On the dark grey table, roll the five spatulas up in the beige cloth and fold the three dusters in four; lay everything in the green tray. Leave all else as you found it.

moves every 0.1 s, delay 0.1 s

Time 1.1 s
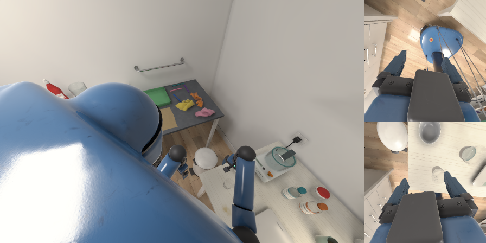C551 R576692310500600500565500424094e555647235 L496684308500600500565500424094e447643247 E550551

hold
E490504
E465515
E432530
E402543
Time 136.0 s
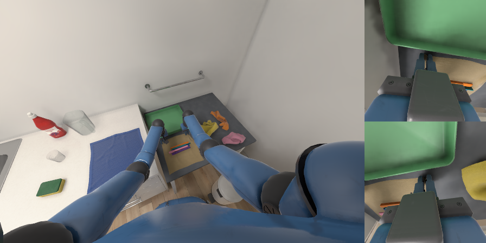C552 R511713386500600501592500539010e534631313 L463713366500600500592500539009e453638289 E490552

R501502500500500500497 L500503500500500500497
hold
R500503500
hold
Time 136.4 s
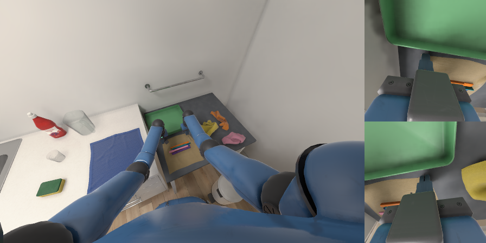C552 R511713386500600501592500540002e534631313 L463713366500600501592500539000e453638289 E490552

R499503499 L501503500
R498503499499500500505 L502503501
R497503498 L503503501
R496503498 L503503501
R496503498500500500500 L503503501
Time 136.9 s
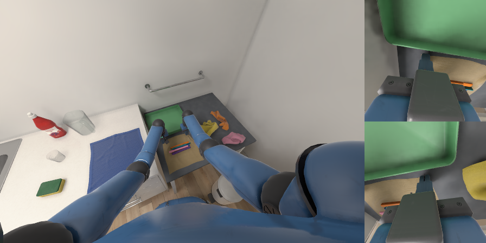C552 R510713386500600500592500539002e533631313 L464713367500600501592500540000e453637289 E490552

R497503498 L503503501
R497503498 L504503501
R497504498
L502503500
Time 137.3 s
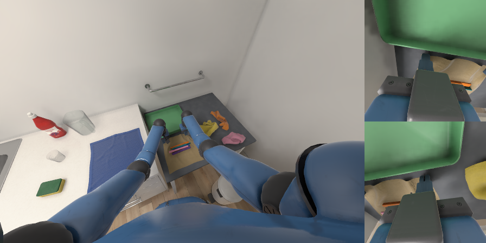C552 R509713386500600501592500539002e533631313 L465713367500600501592500539000e454637290 E490552

R499503499
R499503499
hold
hold
L500503500499500500540
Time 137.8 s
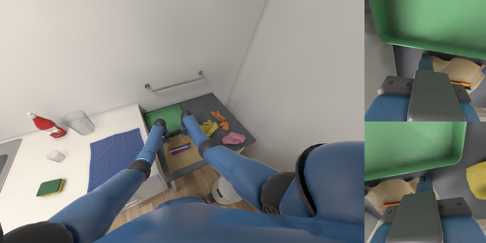C552 R508713385500600500592500539002e532631313 L466713367500600501592500539000e454636290 E490552

L500503500499500500540
L500503500500500499540
L500503500500500499540
L499502499500500500540
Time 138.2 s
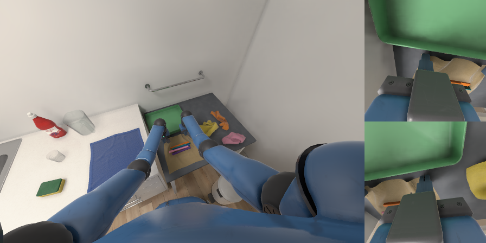C552 R508713385500600500592500539002e532631313 L466713367500600500592500539000e454636291 E490552

L499502499500500500539
hold
hold
hold
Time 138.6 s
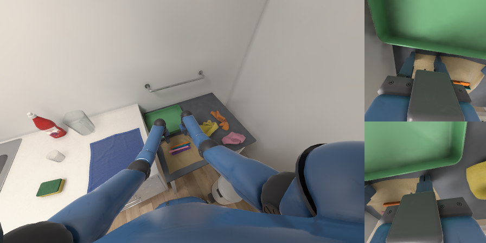C552 R508713385500600500592500539002e532631313 L466713367501600500592499539054e454636290 E490552

L499503500
hold
hold
hold
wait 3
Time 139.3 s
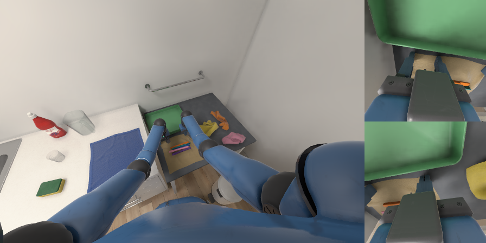C552 R508713385500600500592500539002e532631313 L466713367500600500592500539054e454636291 E490552

L499504499500500500497
hold
hold
hold
L499504500500500500497
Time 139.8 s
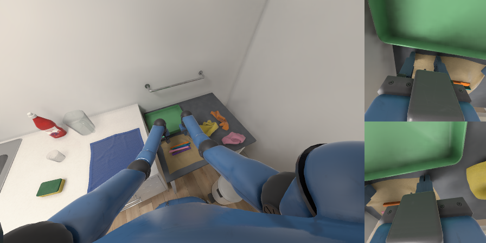C552 R508713385500600500592500539002e532631313 L466713367500600500592500539051e454636291 E490552

hold
L499504499500500500497
hold
L499504499499500499497
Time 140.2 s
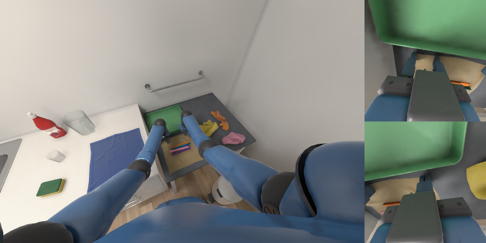C552 R508713385500600500592500539002e532631313 L466713367500600501592500539045e454636290 E490552

hold
L500504500500500500497
hold
L500503499500500500497
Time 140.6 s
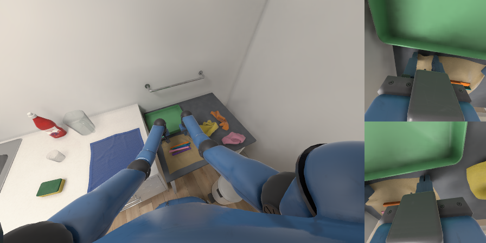C552 R508713385500600500592500539002e532631313 L466713368500600500592500539039e454636291 E490552

hold
L499504499500500500497
hold
L499503499499500499497
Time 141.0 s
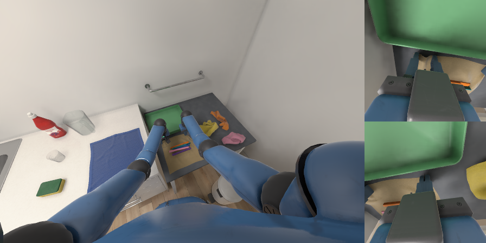C552 R508713385500600500592500539002e532631313 L466713367500600501592500539033e454636290 E490552

hold
L500504500500499500497
hold
L500503499500500500497
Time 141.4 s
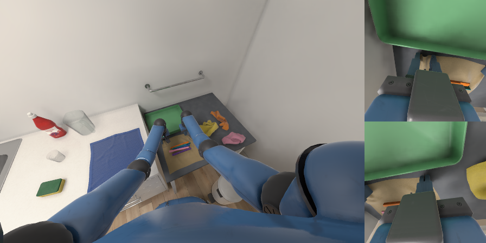C552 R508713385500600500592500539002e533631313 L466713368500600500592500540028e454636291 E490552

hold
L499503499499500500497
hold
L499504499500500500497
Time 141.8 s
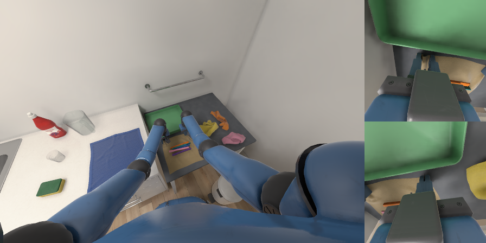C552 R508713385500600500592500539002e532631313 L466713367500600500592500539022e454636291 E490552

hold
L499503499500500500497
hold
L500504500499500500497
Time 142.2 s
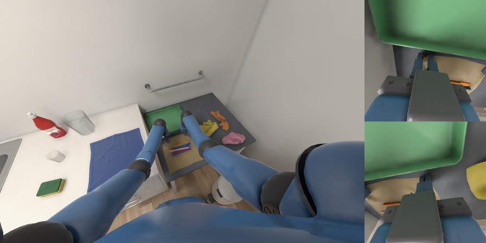C552 R508713385500600500592500539002e532631313 L466713367500600501592500539016e454636290 E490552

hold
L499504499500500500497
L499503499
L499503499500500500497
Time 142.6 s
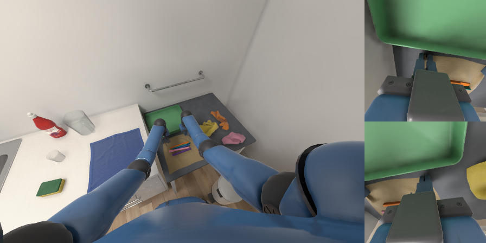C552 R508713385500600500592500539002e532631313 L466713367500600501592500539011e454636291 E490552

L499504499
hold
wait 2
L499504499499500500496
L499504499499500500497
